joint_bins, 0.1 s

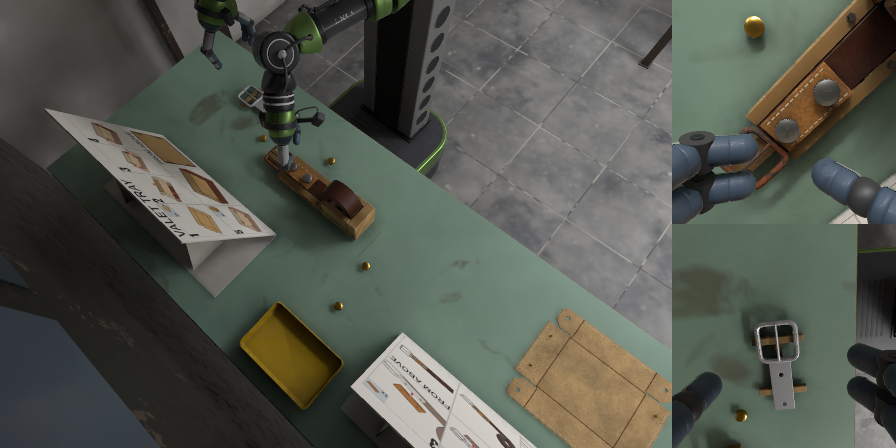R joints -23 -14 109 -15 -59 -155, 416 -99 151, -2 0 -100, -100 -3 2, 80, tips 0 -49 146, 12 48 147, -12 48 147. L joints -15 0 87 -36 -66 -116, 500 174 96, 0 0 -100, 76 64 0, 30, tips 0 24 130, 12 -23 131, -12 -23 131. Torso joints 811. Base. Camera 765 636 903, -24 -31 -92, -69 72 -6

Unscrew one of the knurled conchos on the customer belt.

126 129 127 126 127 130 162 128 128 128 128 128 128 128 128 128 130 128 128 129 129 127 61 128 128 128 128 128 128 128 128 128 128 128 128 128
